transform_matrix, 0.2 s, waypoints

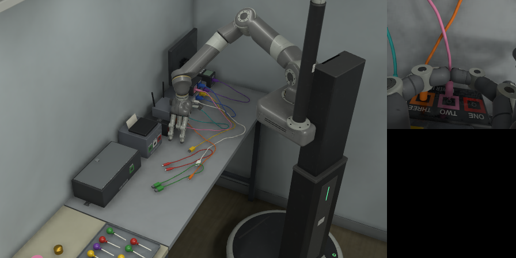R 563 204 35, -1 -4 -100, -47 88 -3, 0, tips 0 -14 157, 30 96 176, 0 7 160, -30 97 176. Base. Camera -971 1521 1523, 60 -54 -60, -66 -75 1
matrix: -0.883 -0.469 -0.007 0.563 -0.468 0.883 -0.036 0.204 0.023 -0.029 -0.999 0.035; gripper: 0.000; thumb: 0.000 -0.014 0.157; index: 0.030 0.096 0.176; middle: 0.000 0.007 0.160; ring: -0.030 0.097 0.176
base: 0.000 0.000 0.000

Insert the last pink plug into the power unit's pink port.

matrix: -0.881 -0.472 -0.008 0.567 -0.472 0.881 -0.034 0.205 0.023 -0.027 -0.999 0.034; thumb: 0.000 -0.010 0.155; index: 0.030 0.095 0.176; middle: 0.000 0.000 0.155
